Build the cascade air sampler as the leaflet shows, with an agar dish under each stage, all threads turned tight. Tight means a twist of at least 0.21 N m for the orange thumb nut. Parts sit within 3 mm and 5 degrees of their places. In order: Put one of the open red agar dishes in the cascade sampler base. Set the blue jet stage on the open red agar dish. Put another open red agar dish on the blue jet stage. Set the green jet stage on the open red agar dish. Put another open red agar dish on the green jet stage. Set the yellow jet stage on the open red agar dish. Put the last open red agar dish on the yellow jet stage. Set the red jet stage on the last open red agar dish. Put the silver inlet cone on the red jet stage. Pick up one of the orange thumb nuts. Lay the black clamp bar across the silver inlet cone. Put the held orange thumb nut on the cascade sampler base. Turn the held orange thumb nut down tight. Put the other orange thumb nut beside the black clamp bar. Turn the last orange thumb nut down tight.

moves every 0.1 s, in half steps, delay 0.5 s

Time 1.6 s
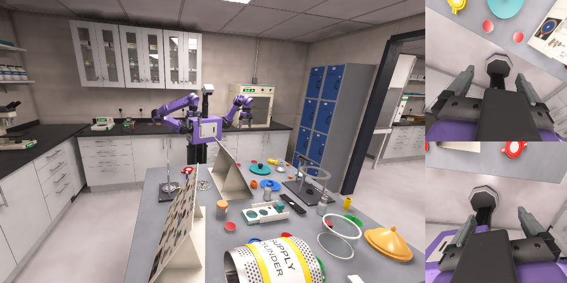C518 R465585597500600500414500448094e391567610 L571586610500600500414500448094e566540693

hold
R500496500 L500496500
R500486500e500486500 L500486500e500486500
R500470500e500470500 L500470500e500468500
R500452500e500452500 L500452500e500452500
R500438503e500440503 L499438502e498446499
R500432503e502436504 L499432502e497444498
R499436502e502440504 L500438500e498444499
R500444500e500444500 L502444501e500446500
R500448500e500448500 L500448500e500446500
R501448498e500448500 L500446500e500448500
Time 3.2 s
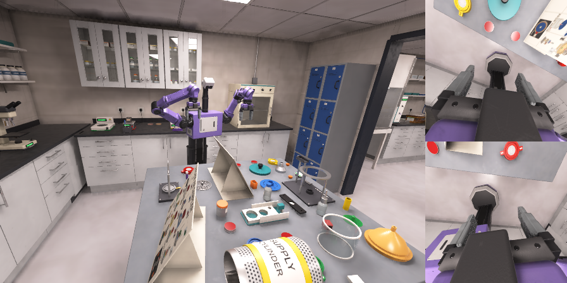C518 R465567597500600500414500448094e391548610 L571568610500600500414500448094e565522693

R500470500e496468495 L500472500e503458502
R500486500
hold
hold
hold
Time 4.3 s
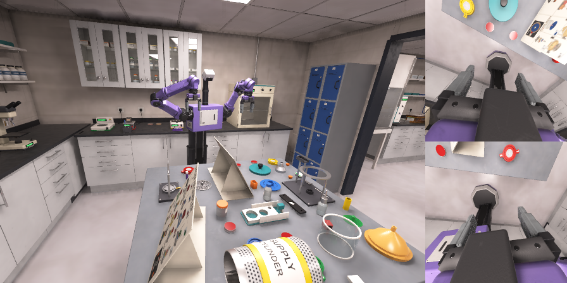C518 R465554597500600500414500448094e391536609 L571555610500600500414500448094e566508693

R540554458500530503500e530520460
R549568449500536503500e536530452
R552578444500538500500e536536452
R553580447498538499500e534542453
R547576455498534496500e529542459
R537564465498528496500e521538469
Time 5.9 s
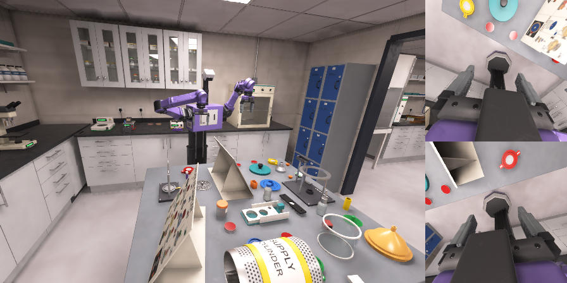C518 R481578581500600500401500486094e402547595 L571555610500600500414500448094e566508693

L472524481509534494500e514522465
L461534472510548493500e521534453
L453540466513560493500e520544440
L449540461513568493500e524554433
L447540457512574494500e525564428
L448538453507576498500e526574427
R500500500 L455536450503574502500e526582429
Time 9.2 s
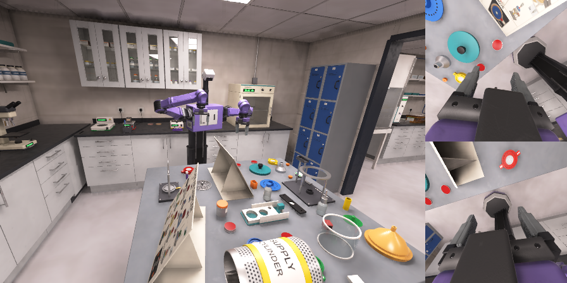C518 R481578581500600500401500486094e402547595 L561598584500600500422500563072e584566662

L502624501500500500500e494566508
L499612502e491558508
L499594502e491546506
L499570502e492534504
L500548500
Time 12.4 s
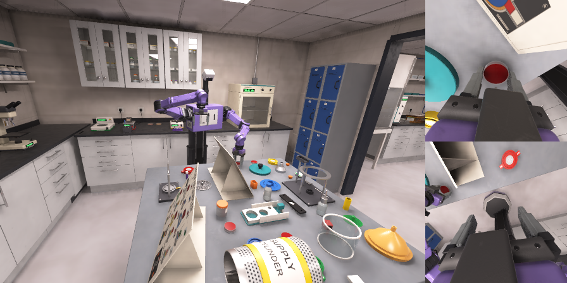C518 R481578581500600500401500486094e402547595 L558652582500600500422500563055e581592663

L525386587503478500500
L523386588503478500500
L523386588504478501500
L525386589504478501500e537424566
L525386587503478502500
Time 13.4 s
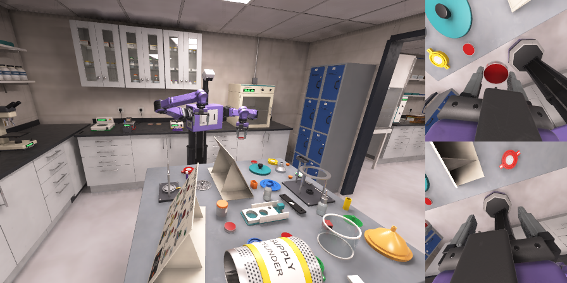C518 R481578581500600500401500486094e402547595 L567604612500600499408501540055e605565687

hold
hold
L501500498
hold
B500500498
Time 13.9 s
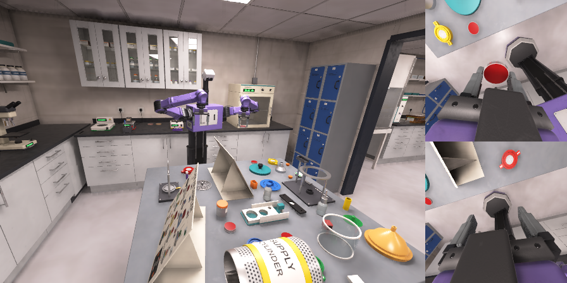C518 R481577582500600500401500486094e402547595 L570585627500600499404500529055e607554698

B500500492
B500500482
B500500471
R496500499 B500500461
L496498499 B500500452
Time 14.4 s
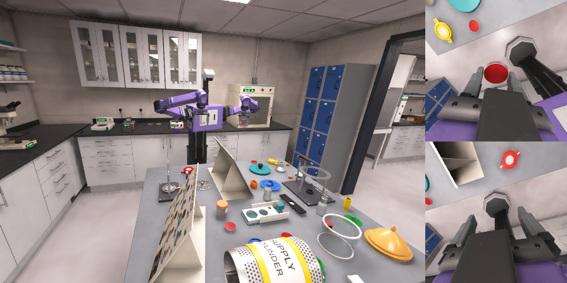C518 R481578581500600500401500486094e402547595 L571585627500600500404500528055e607554698

L496498499 B500500444
B500500436
L498500499 B500500430
R497500500 B500500424
B500500420
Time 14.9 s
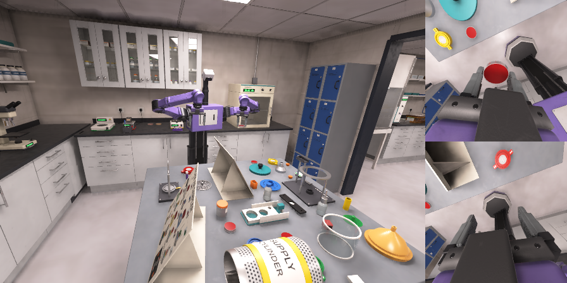C518 R470578582500600500400500495094e391547604 L564585619500600500407500537055e606554684

B500500416
B500500414
B500500413
B500500414
B500500415
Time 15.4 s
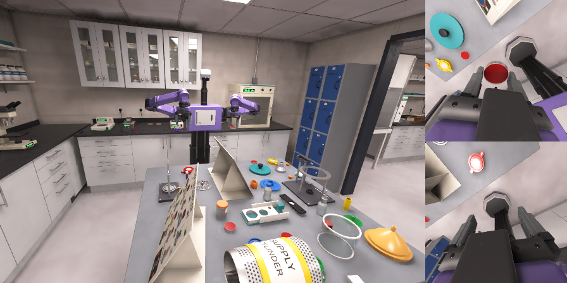C518 R441578587500600500402500519094e369547629 L541585600500600500419500558055e597554652

B500500417
B500500421
B500500426
B500500433
B500500439
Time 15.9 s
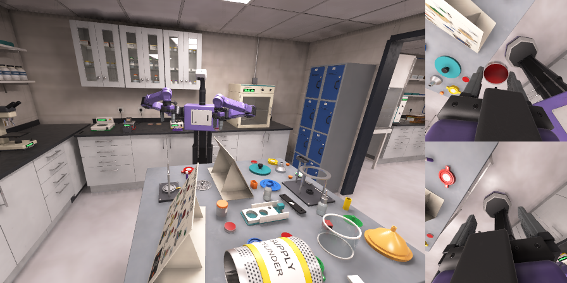C518 R408578604500600500412500548094e352547666 L507585586500600500440500580055e577554619

B500500447
B500500456
R501500498 B500500466
L503500500 B500500475
R504500498 B500500484
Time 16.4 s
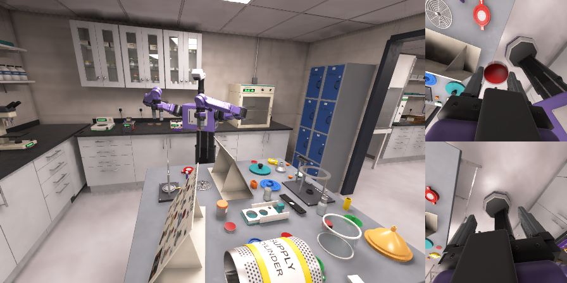C518 R384578626500600500428500569094e347547699 L475585583500600500463500593055e552554597

R504500498 L506500499 B501500493
B504500493
B510500486
R500500497 B517500474
R494502498 L492502497 B524499464
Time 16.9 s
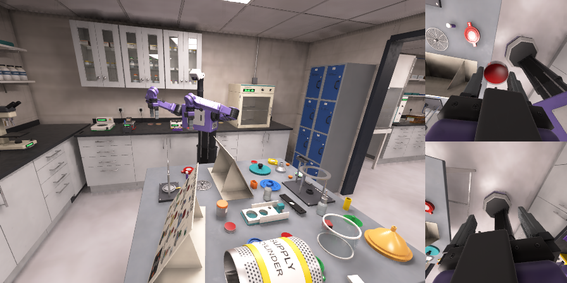C518 R375578638500600500437500578094e347547714 L460585584500600500476500597055e540554589

B530499455
B536498447
B541498439
B546497431
R497500500 L496500502 B550497427
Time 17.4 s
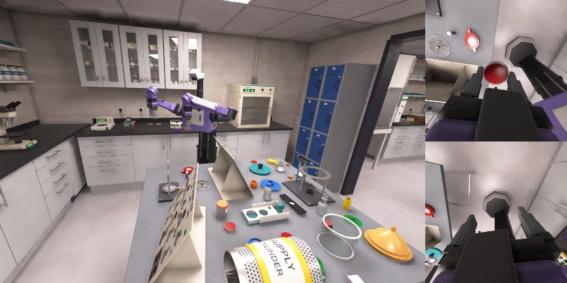C518 R371577640499600500442500581094e345547717 L452585582500600500481500598055e529554579

B553496421
B555496418
R498500503 B557495415
R499500504 B558495415
B557495415
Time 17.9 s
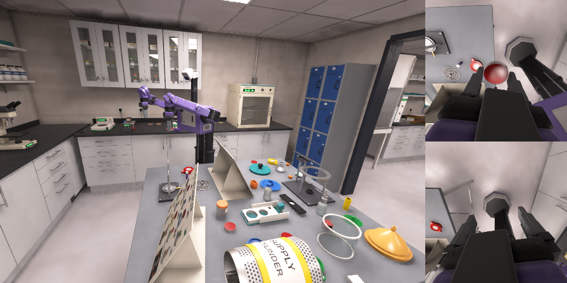C518 R348577647500600500460500592094e339547729 L415585573500600500502500600055e488554554

B556496418
B555496420
B553496422
B549496426
B545497433
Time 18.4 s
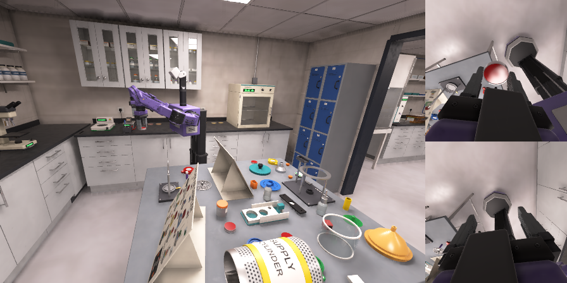C518 R320577666500600500489500599094e337547746 L362585575500600500532500595055e425554535

B540497441
B535498449
L504498498 B529498458
R504498498 L505498496 B523499468
B516499476
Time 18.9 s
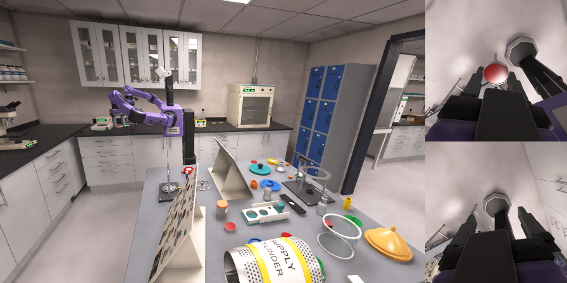C518 R299578689500600500517500599094e338547762 L315585590500600500557500582055e367554534

B510499486
R504498495
B503499502
L504498498 B506499508
B512499516
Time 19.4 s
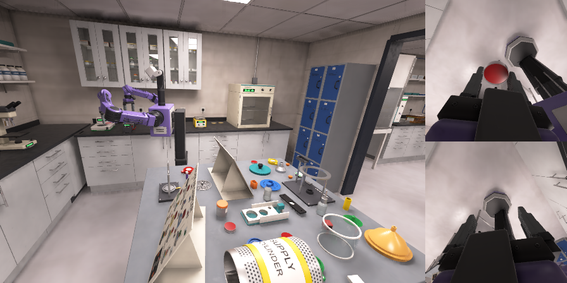C518 R291578705500600500532500595094e340547769 L290585605500600500569500573055e336554540

B517499524
B521500532
L495502496 B525500539
L501500496 B529501545
B534501551
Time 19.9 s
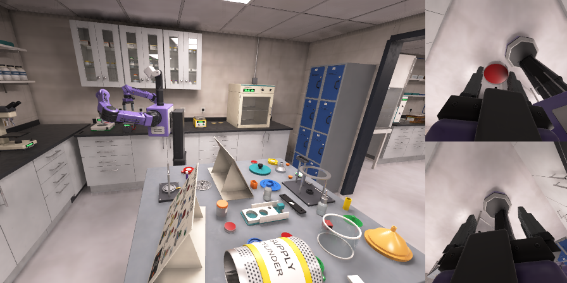C518 R289577705500600500533500594094e335547768 L288585605500600500569501572055e334554539

B538502558
R495500496 L497502498500498500500 B541502563
B544503568
R499500494500498500500 B548503572
B552504576
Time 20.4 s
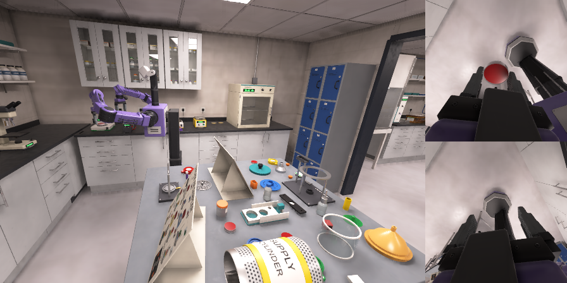C518 R271577691500600500522500598094e308547758 L282585591500600500561500579055e335554530

L502500497 B554505579
B557505582
L501500496 B559505583
B561506585
B563506588
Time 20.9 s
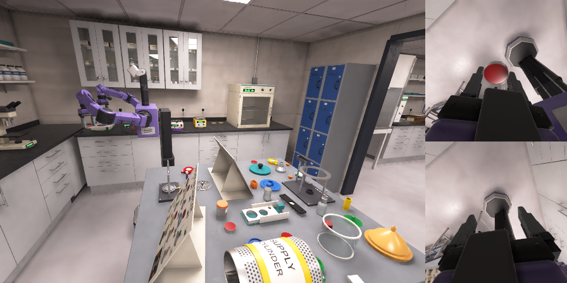C518 R243577659500600500500500600094e264547732 L275585564500600499542501591055e341554515

B564506588
B565506588
B566507590
B567507589
B567507589
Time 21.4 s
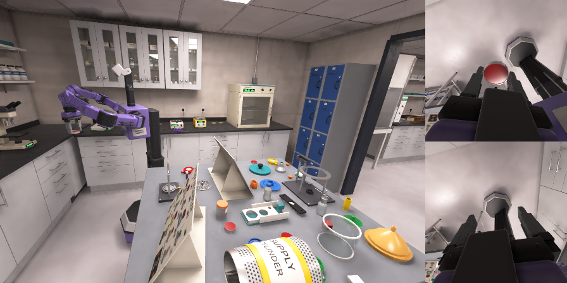C518 R219578608500600500471500596094e217547683 L277585527500600499513501599055e355554499

B566506587
B566506587
B565506587
B564506587
B562506584
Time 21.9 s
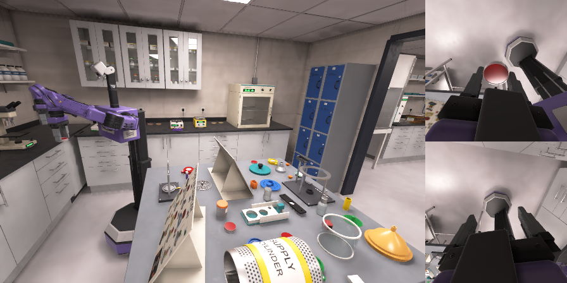C518 R209578546500600500442500581094e184547615 L291585487500600500481500598055e373554486

B561506581
B559506578
B556505574
B553505570
B551504566
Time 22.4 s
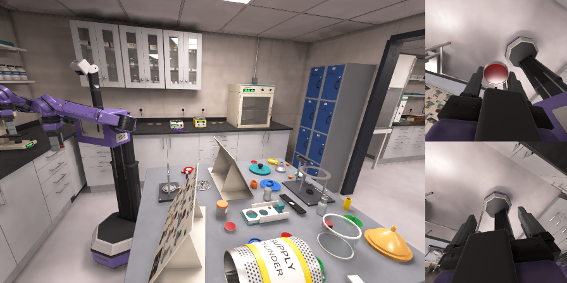C518 R220578485500600500419500559094e174547543 L315585454500600500451500587055e394554479

B548504562
B545504557
B541503552
B537503545
R498498503 L498498503 B533502539
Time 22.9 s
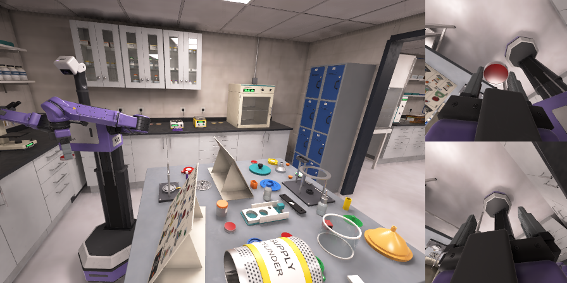C518 R245578435500600500406500534094e184547480 L346585433500600500428500570055e414554479

B529502534
B525501527
B521501522
R498500503 B517501517
R495500504500502500500 L497500500500502500500 B513501513
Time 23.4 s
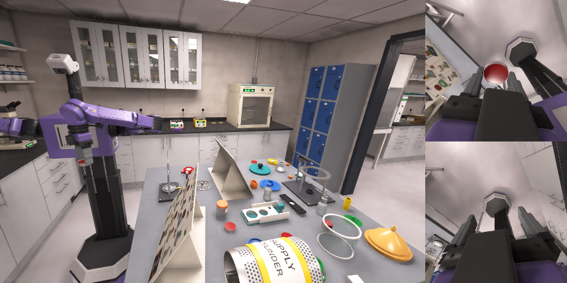C518 R273578405500600500401500513094e202547437 L372585424500600500415500553055e428554483

B508501508
hold
R498498503 B505501499
R498498503 B512501496
B523500491
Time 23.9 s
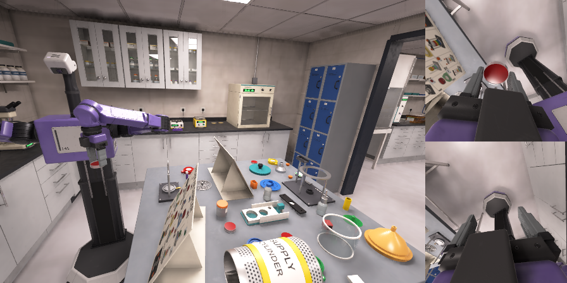C518 R289578391500600500400500503094e213547418 L385585420500600500410500544055e434554484

B534500481
B544499474
R500504490 L500502490 B552498468
L496500495 B559497465
B565497464
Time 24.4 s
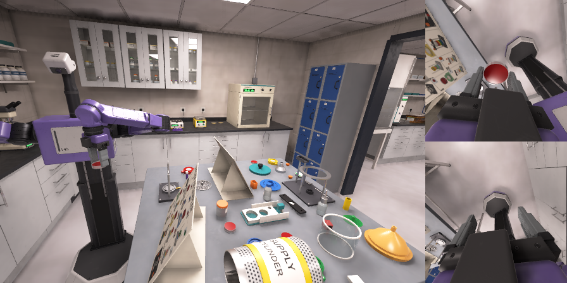C518 R290577389500600500400500503094e216547413 L386584418501600499410501544055e436554480

B570497465
B572496464
B573496464
B572496466
B570496470
